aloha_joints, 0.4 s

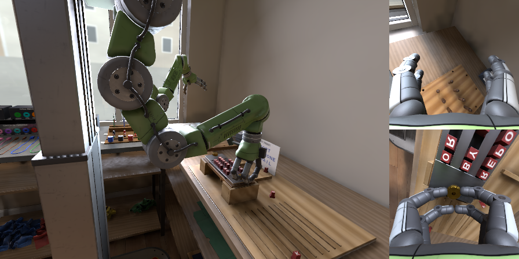R joints -5 -17 36 94 121 146 102, 414 -166 89, 0 0 -100, 91 41 0, 19, tips 18 -18 131, 18 17 130, -18 8 127, -18 -8 127. L joints 42 2 38 101 146 108 -106, 499 572 352, 59 52 -62, 78 -57 26, 126, tips 18 74 147, 18 -74 147, -18 -74 147, -18 74 147. Torso joints 761. Base. Camera 26 -619 425, 36 89 -27, 93 -36 5
[0.734, 0.033, 0.669, 1.756, 2.546, 1.883, -1.844, 1.00, 0.018, 0.074, 0.147, 0.018, -0.074, 0.147, -0.018, -0.074, 0.147, -0.018, 0.074, 0.147, -0.093, -0.302, 0.621, 1.639, 2.113, 2.554, 1.781, 0.15, 0.018, -0.018, 0.131, 0.018, 0.017, 0.130, -0.018, 0.008, 0.127, -0.018, -0.008, 0.127, 0.761, 0.000, 0.000, 0.000]

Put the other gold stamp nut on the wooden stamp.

[0.734, 0.033, 0.669, 1.757, 2.547, 1.883, -1.845, 1.00, 0.018, 0.074, 0.147, 0.018, -0.074, 0.147, -0.018, -0.074, 0.147, -0.018, 0.074, 0.147, -0.091, -0.270, 0.496, 1.762, 2.069, 2.613, 2.386, 0.04, 0.018, -0.011, 0.128, 0.018, 0.008, 0.126, -0.018, 0.009, 0.127, -0.018, -0.009, 0.127, 0.761, 0.000, 0.000, 0.000]
